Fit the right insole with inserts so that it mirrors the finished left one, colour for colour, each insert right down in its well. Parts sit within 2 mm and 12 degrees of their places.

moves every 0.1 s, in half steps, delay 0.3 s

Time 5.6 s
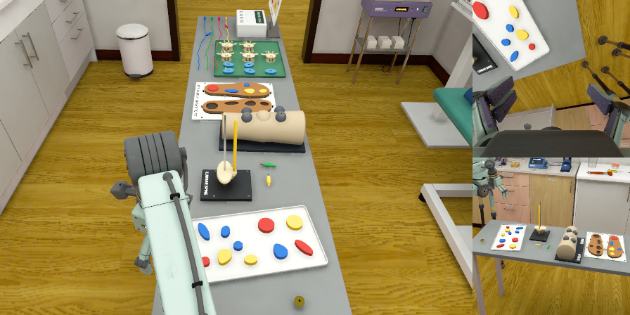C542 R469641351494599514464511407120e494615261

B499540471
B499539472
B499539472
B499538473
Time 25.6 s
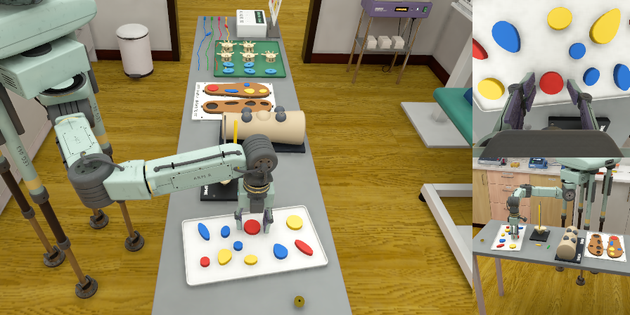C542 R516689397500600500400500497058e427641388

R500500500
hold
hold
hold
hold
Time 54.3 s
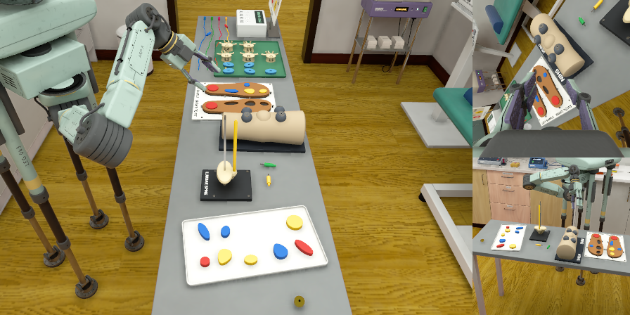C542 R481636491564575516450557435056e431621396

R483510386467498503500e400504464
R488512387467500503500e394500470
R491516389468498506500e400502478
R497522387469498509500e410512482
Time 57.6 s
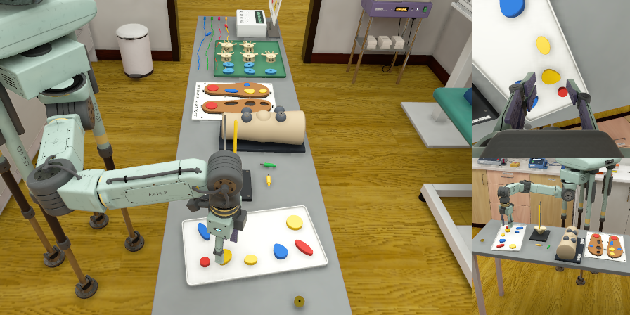C542 R498682374500600500467500406056e410639381

R500520500
R500512500
hold
hold
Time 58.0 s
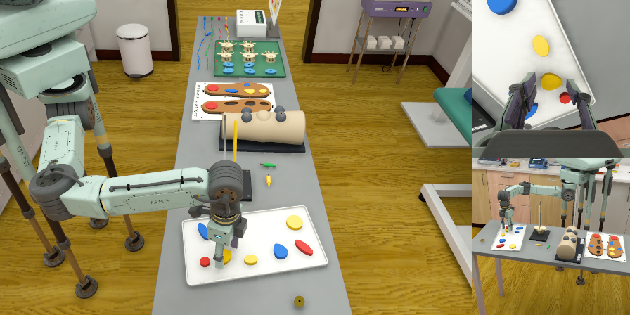C542 R498688374500600501465500406056e410643381

R500500500500500500482
hold
hold
hold
hold
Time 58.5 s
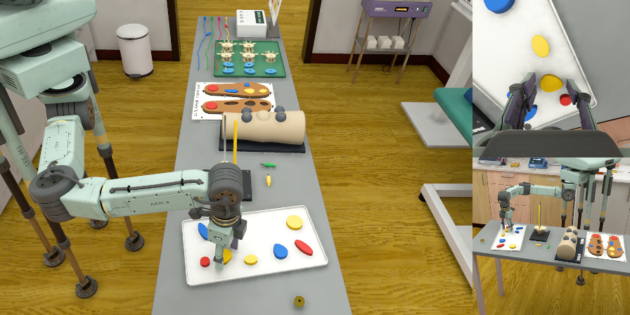C542 R498689374500600500465500406055e409643380

hold
hold
R500500500500500500495
hold
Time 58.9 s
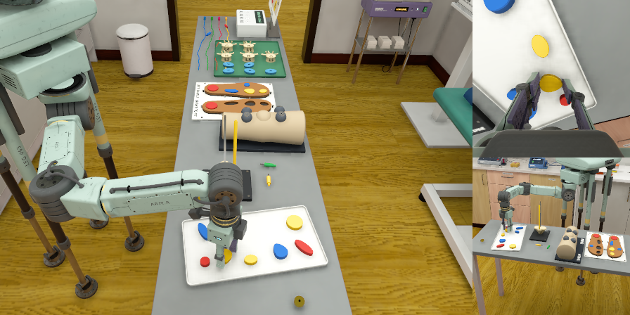C542 R498689374500600500465500406041e409643380

hold
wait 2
R499490502498502496500
R495480504494502491500e477484495
R488466511490502486500
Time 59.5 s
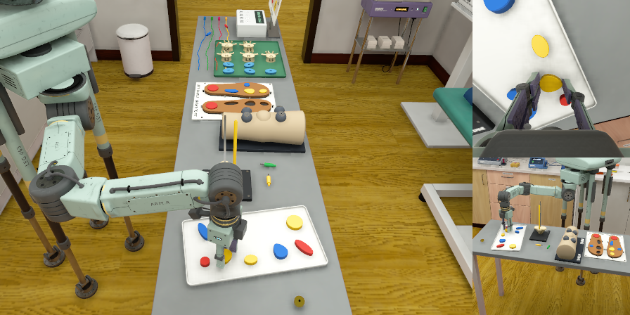C542 R498689374500600500465500406041e409643380

R481456519486502482500
R470444533481504477500
R463438545481504474500
R461436556481506470500e421474498
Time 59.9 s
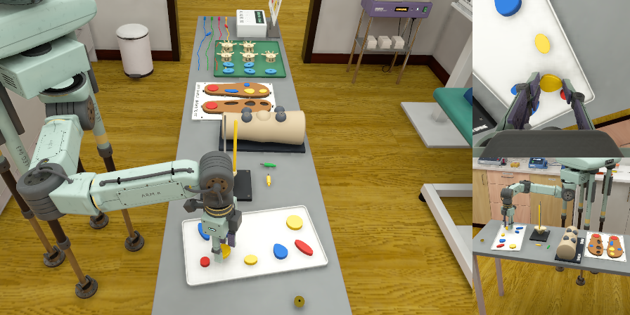C542 R496683376508600494463497407041e405641380

R457434565482508468500
R457438572487508471500
R459438581490510470500
R462440585495510471500e460478508
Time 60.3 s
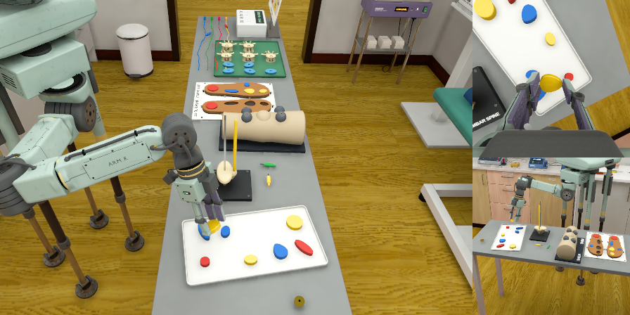C542 R488670386528593478458492410041e388636378

R467442588501510472500e473476509
R472446591508510476500e491478506
R477450594511510479500e506474506
R481454599517508480500e517474506
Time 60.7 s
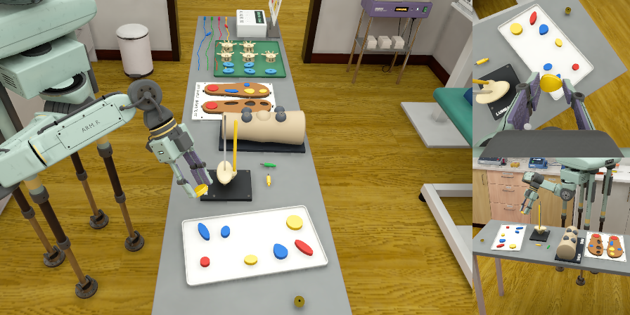C542 R479656404547583469450496414041e376632379

R486458602524508484500e529472506
R490462607529508487500e541468509
R496468606531506491500e546466512
R503470610533506492500
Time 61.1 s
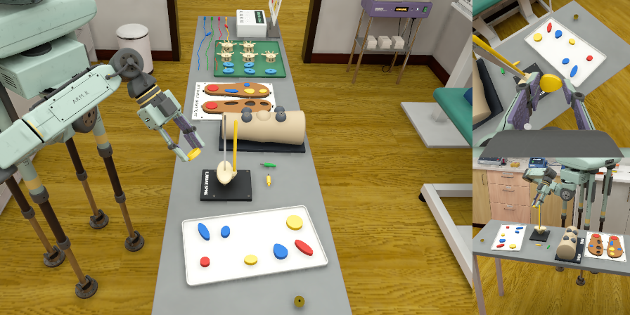C542 R474645425558577473444513418041e376626381

R509474611534506495500
R514480614537506497500e583474518
R519486610537506497500e598494516
R524494609537508497500e617510520
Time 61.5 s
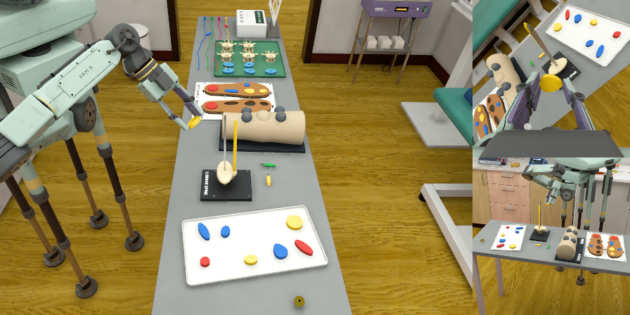C542 R473639449562577487441535427041e385618384

R530500611536508499500e626518529
R536506609533506499500e618514538
R538512606532506501500e599506545
R543518602530508505500e600516550
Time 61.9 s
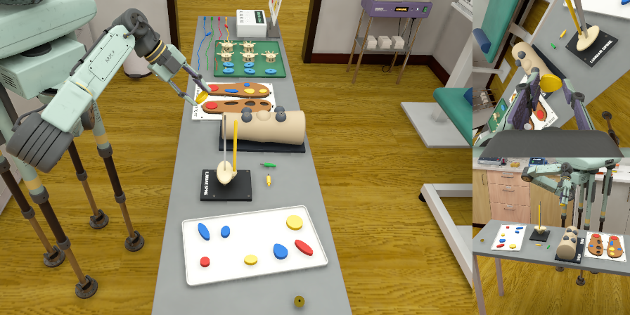C542 R477636473563577504438553442041e406614388

R548524598525508509500e598516558
R551532593520508513500e595522566
R554538592517510518500e597530574
R556544584511510521500
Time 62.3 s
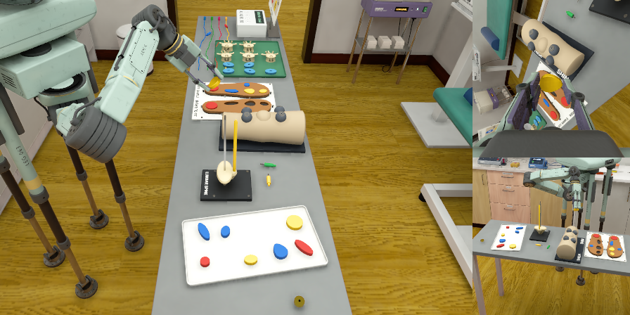C542 R486639496561577517433562460041e430617398

R558550578506510525500
R559558576501510529500
R558562569497510531500
R556566561493508534500
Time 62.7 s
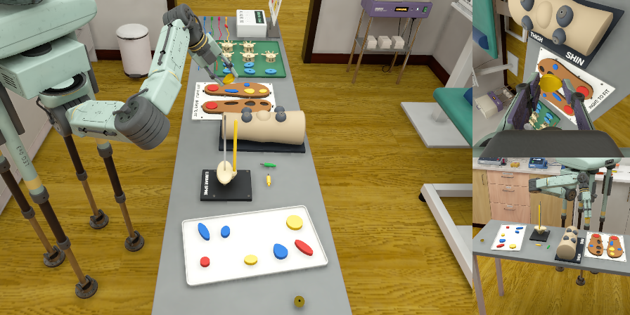C542 R497648515551584521422555471041e450621414

R553566552489508533500
R550570545486508534500e537520596
R545570537486506531500e528514592
R536562525488504528500e520516581
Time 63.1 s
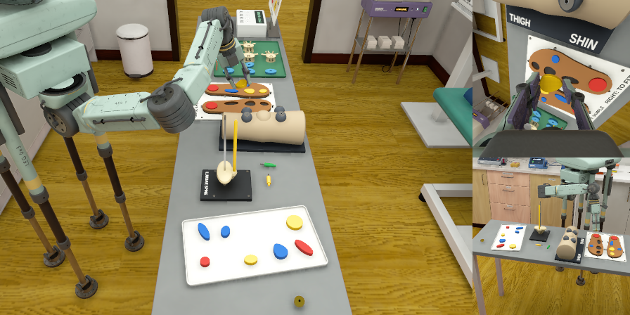C542 R509662530529594515409532476041e464625435

R524550515489502521500
R515538507491500515500
R506528501494500510500
R503514499497502505500
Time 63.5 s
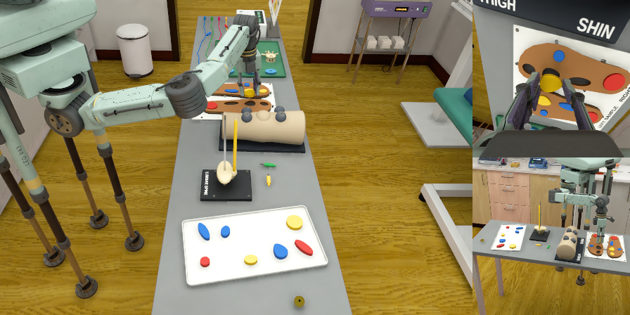C542 R518676538507600504403508478041e471629455

R501506498
R500502500499500502500
hold
hold
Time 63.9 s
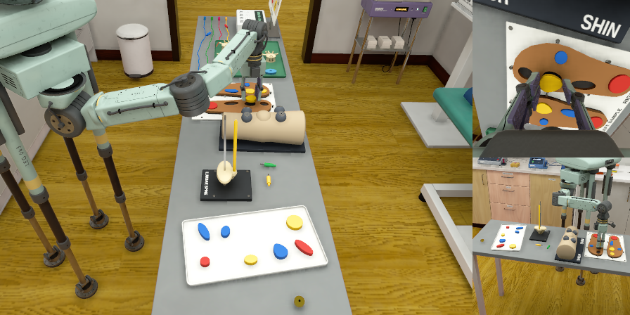C542 R519681539501600500402501478041e472633462

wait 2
R500508500
R497514501
R497514501
R500512500
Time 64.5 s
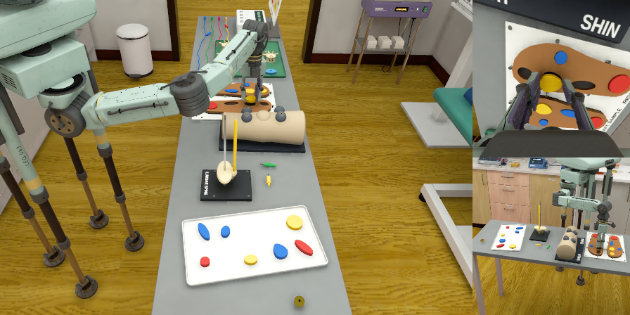C542 R519681539500600500402500478041e472633463

R500512500
R500514500
R500516500
R500522500
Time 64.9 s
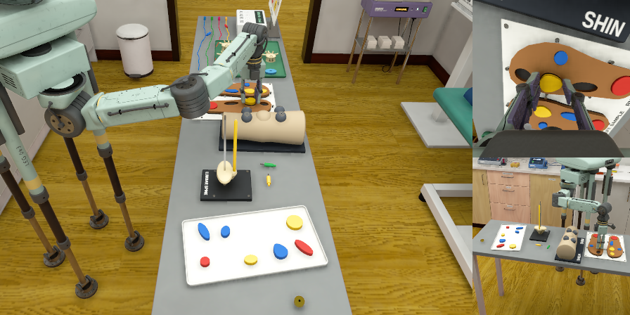C542 R519684539500600500402500478041e473634462

R500520500
hold
hold
hold
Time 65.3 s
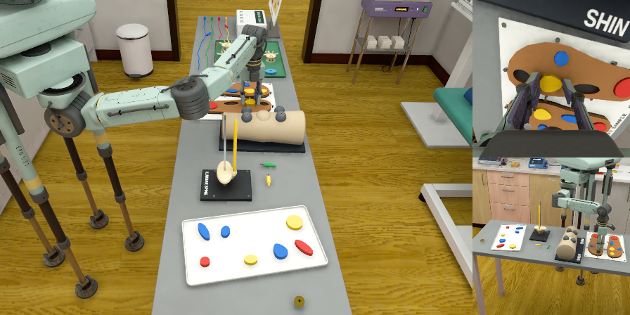C542 R519686539500600500402500478041e473635462

R500508500
R500502500500498500510
R500502500502498501506
hold
hold
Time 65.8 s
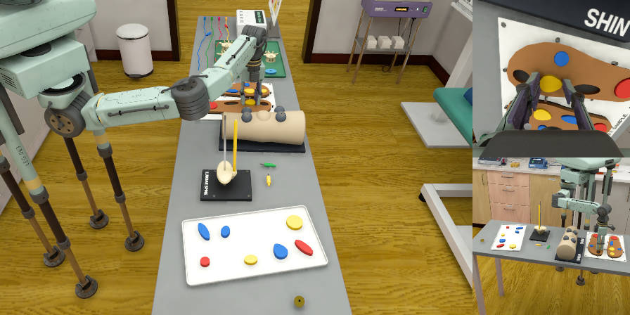C542 R519686539501600500402500478041e473636462

R500498500
R500488500e498486503
R500480500500500500481
R500484500
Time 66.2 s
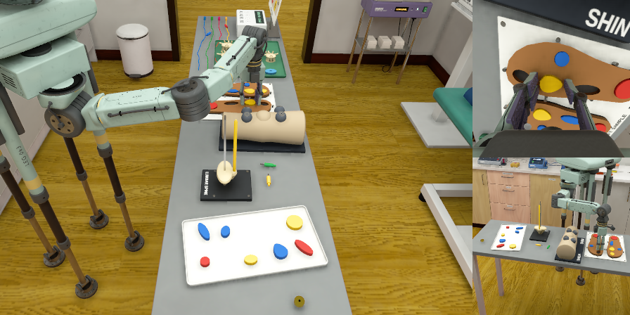C542 R519686539500600501403500477047e473636461

hold
hold
hold
hold
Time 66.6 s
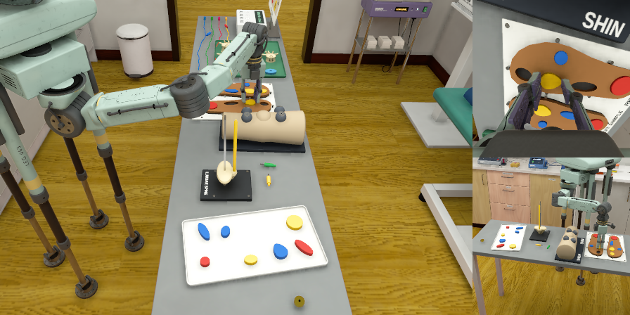C542 R519683539500600501403500477033e472634462

hold
R500506500
R500510500
R500512500
R500512500
R500516500
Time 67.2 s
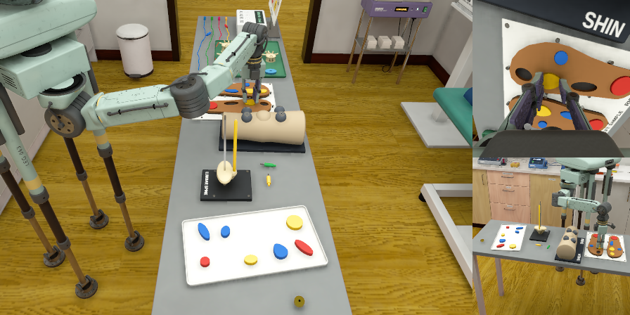C542 R519684539500600501403500477028e472634462

R500520500
R500526500
R500528500
R500526500
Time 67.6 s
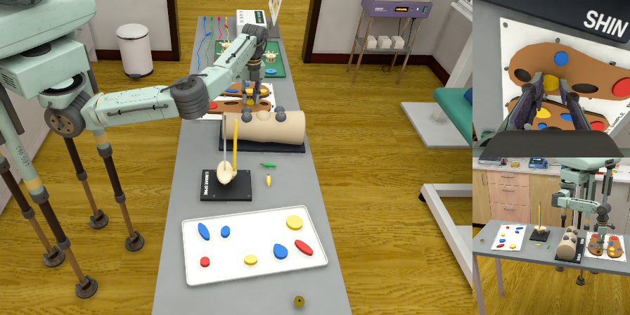C542 R519685539500600501403501477028e473635461

hold
hold
R500516500499500497500
R500504500503500492500
R499484497507500485500
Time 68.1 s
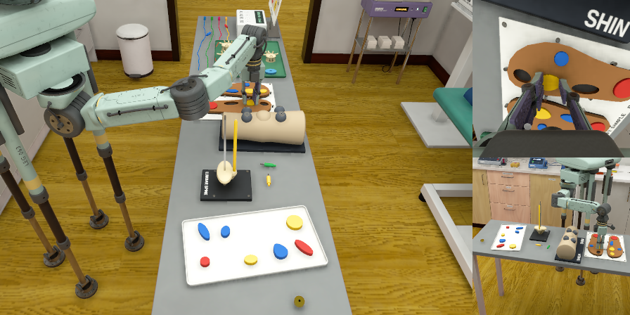C542 R519685539501600501403501477029e473635461

R499458494511500479507e487470452
R492430486515500472500e481458436
R487418475517498468500e473456422
R480418464516498467500
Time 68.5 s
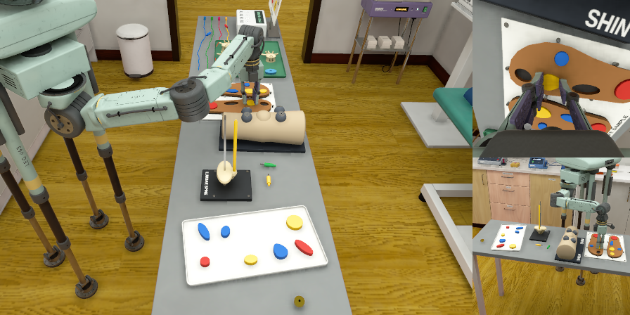C542 R519684538506600503403507477028e472634458

R472416454514498466500
R464422445512498465500
R459426433509496466500e455500406
R456432426505496470500e454512411
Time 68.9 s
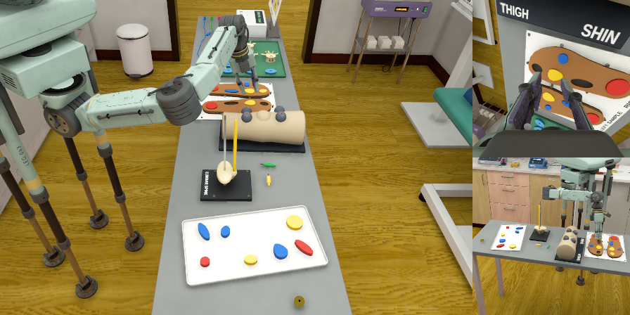C542 R516667533529595515408532479035e466625441

R453440419501498475500e445502414
R449450415497500479500e436494421
R448458409493500481500e431496425
R450468406488500485500e430500431
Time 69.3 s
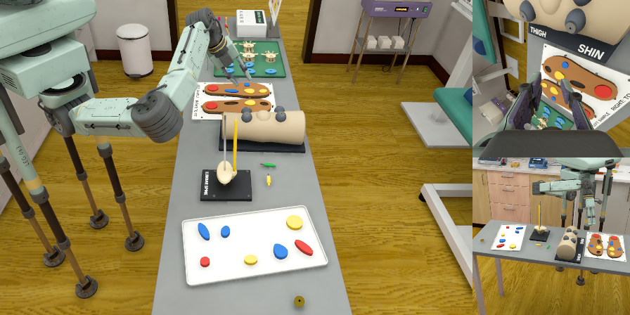C542 R507651519552583522420556480035e456623420

R451474404484500492500e430500438
R449482400480500497500
R451488397478502501500e425504446
R454496396477504502500e416498450
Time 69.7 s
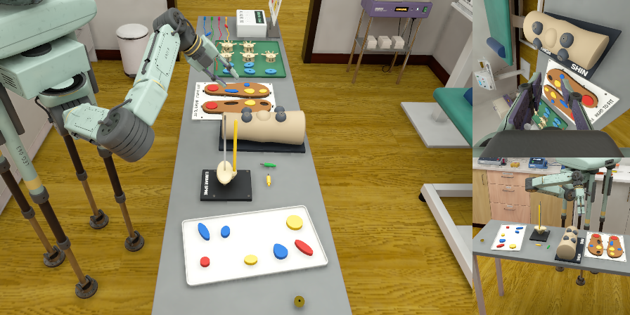C542 R496641500564574519429567477035e441623403

R455500394476504504500e414504454
R460506393475502506500e422518459
R464512391474502508500
R468518393476504509500e416520469
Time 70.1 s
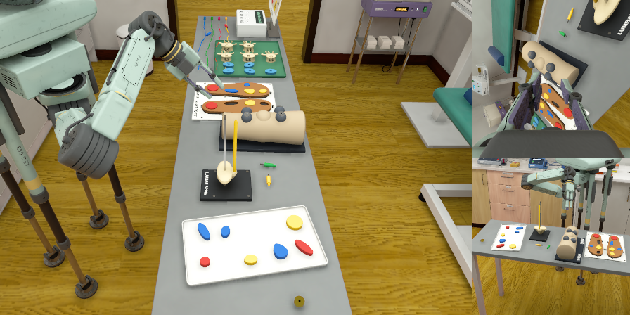C542 R485638478566575507431564467035e424623391

R471524391475504513500e395502475
R476528391478504517500e397496483
R481532390480502521500e419512487
R490538395485502524500e430506495
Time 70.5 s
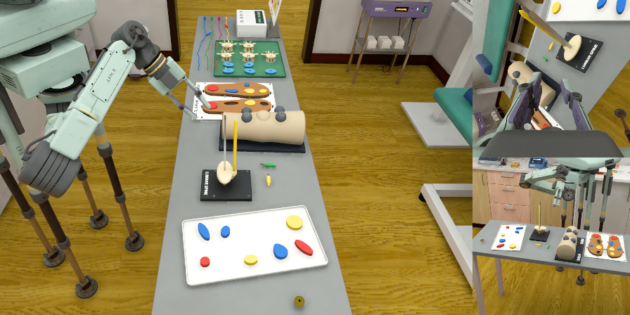C542 R476641454563577492428555458035e405628382

R496544396489502526500e439498500
R503548401494500529500e466508498
R510554400502498532500e489520495
R520558407508498533500
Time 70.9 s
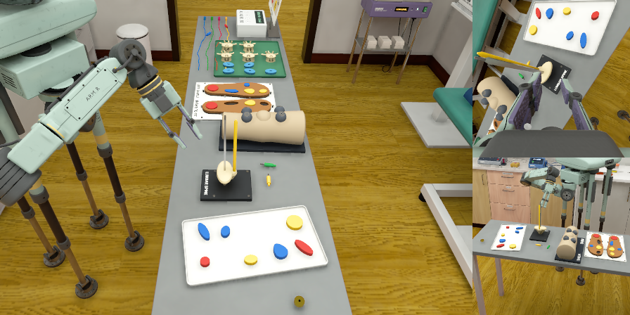C542 R473648431552583480421538452035e386630380

R527564411512498533500e522504499
R535566425515498533500e529490502
R537566436516498531500e549502500
R533562454516500527500e555516499
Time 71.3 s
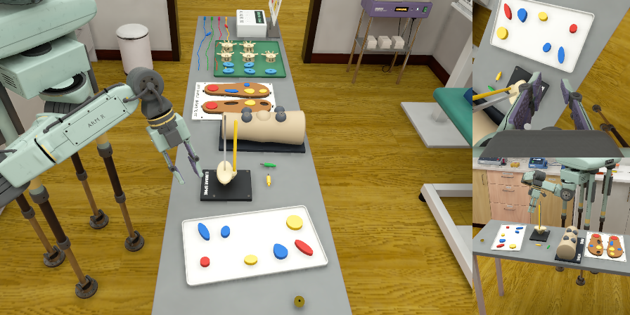C542 R475659409531593481415519451035e382633379

R525554471515500521500
R516540486510500514500
R509528496506500509500
R506516499
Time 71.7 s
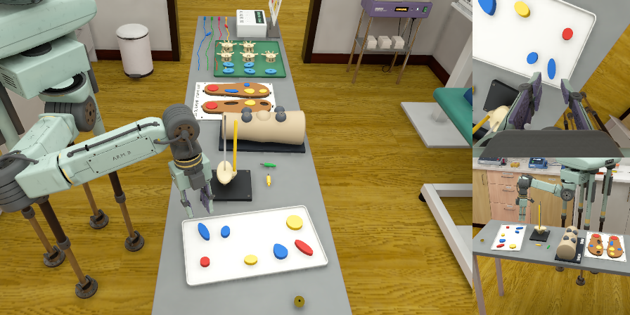C542 R482673395508599494413504451035e391634379

R503508499501500503500
hold
hold
hold
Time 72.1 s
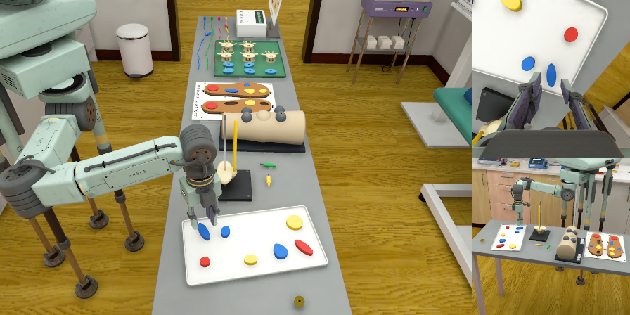C542 R484680393501600500413500451035e396637379

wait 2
R500510500
R500522500
R500530500
R500530500
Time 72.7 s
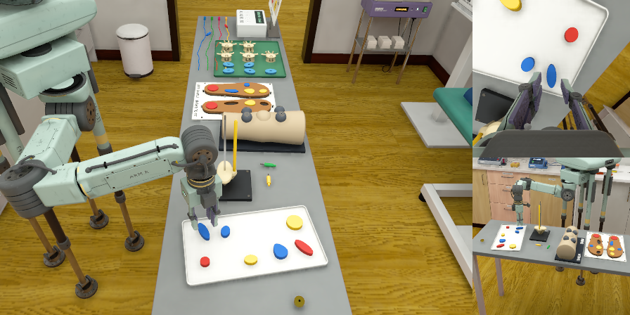C542 R484680393500600500413500452035e397638379

R500526500
R500520500e494504499
R500512500
hold
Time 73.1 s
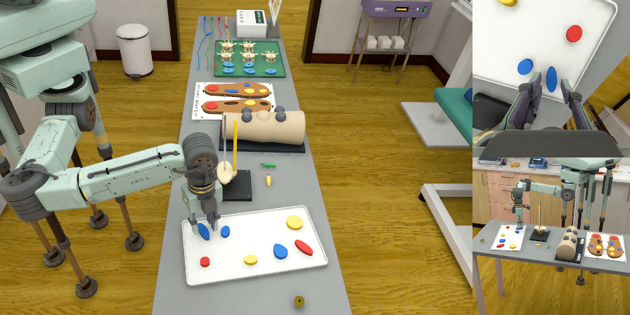C542 R484686393500600500413500452035e396641378

hold
R500500500500500500482
hold
hold
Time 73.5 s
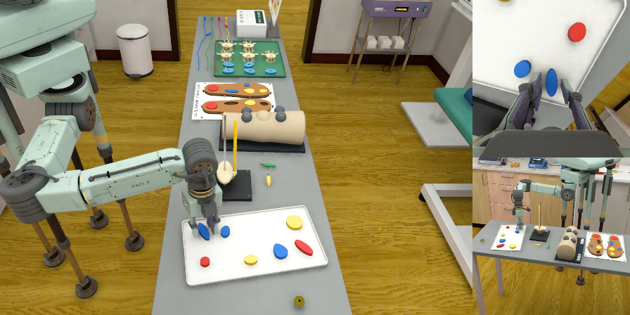C542 R484689393500600500413500452035e396641378

hold
hold
hold
hold
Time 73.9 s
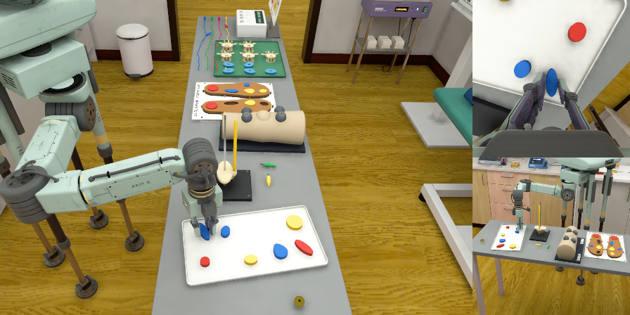C542 R484689393500600500413500452022e396641378

R500500500500500500494
hold
hold
hold
hold
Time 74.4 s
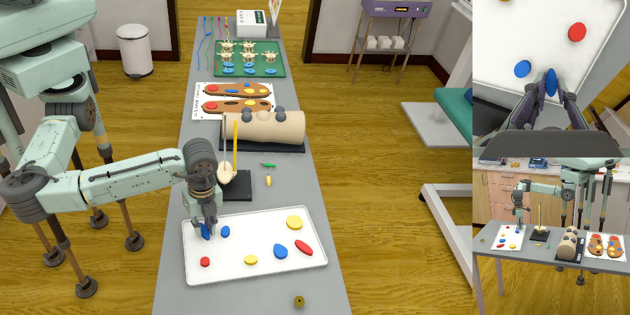C542 R484689393500600500413500452021e396641378

R500490500498498496500
R498478503495498492500
R495462511491498488500
R493450519487498483500
R487438532483494478500
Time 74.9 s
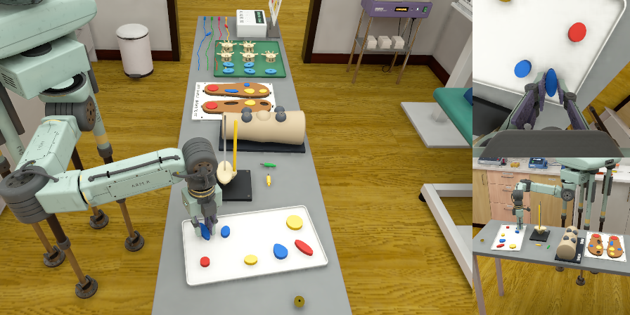C542 R484688393501600499413500451021e395641378

R480430547481492474500e453466504
R479428557480490471500e454466507
R480430567482486472500e463470507
R483434574485484474500
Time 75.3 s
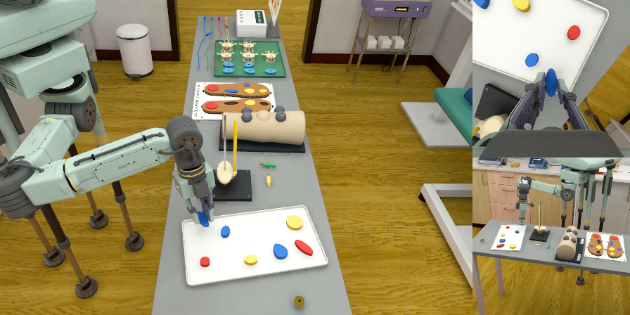C542 R482677397514598490415507448021e389637378

R484434579487482475500
R487438586489480477500
R489442590491480480500
R494446593494478482500e521472508
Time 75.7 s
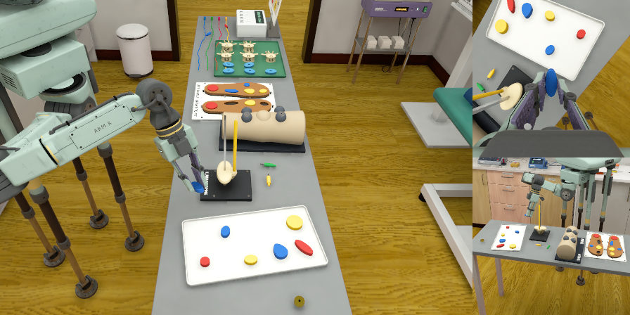C542 R478662412536591478423516439021e381630379

R499450596497476486500e530468509
R503454601500474488500e543470510
R507458603501472491500e554472512
R510466605503470495500e560472516
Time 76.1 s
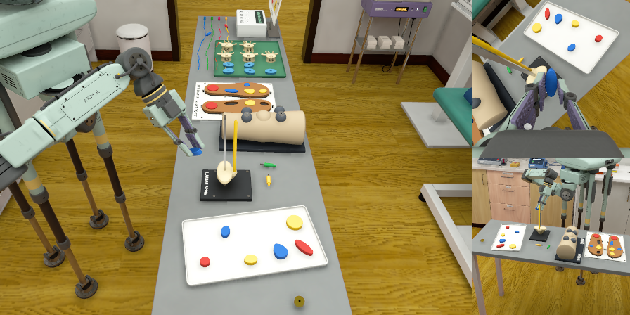C542 R475649431554581478436523426021e382624381

R515474606507472497500
R519480606506472499500e589488520
R521486607504470498500e606502523
R524494609504470498500e616514529
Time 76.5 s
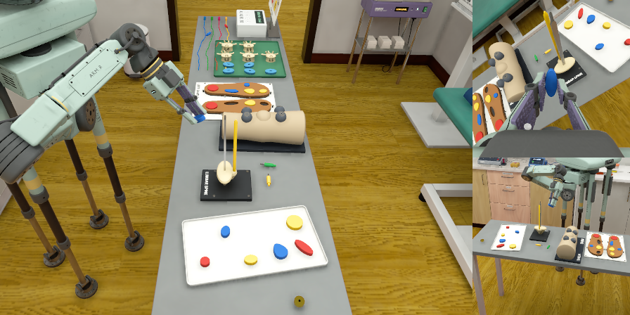C542 R476640453563577490454526415021e393617384

R526502603504472500500e611516538
R528512602503474502500e601510546
R531520602500474504500e605518555
R531528599497476508500e600518562
